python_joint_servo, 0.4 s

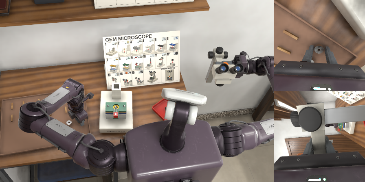R joints 40 80 -35 80 -63 80 120, 483 -348 346, 15 99 0, 0 0 -100, 30. L joints 92 53 -119 91 -62 0 69, 486 312 21, 0 0 -100, -86 -50 0, 35. Torso joints 827. Base. Camera -357 224 1404, 58 -14 -81, -17 -98 4
right.servo_j([0.694, 1.392, -0.608, 1.396, -1.108, 1.390, 2.089])
right.gripper.move(0.030)
left.servo_j([1.613, 0.922, -2.078, 1.596, -1.089, 0.008, 1.196])
left.gripper.move(0.035)
torso.move(0.827)
base.move(0.000, 0.000, 0.000)

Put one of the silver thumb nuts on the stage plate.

right.servo_j([0.679, 1.391, -0.582, 1.399, -1.119, 1.387, 2.090])
right.gripper.move(0.000)
left.servo_j([1.613, 0.924, -2.078, 1.596, -1.090, 0.009, 1.195])
left.gripper.move(0.000)
